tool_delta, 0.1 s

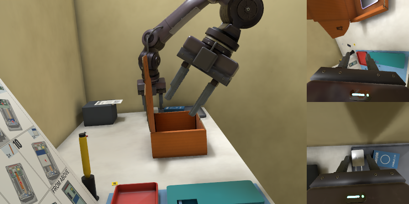R -21 250 1203, -1 94 34, 100 0 3, 54. L 48 118 590, -59 81 2, 75 55 -36, 48. Base. Camera 278, -2 19 98, 100 8 0

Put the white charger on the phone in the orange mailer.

R500500500501500500475 L500500500 B500500500
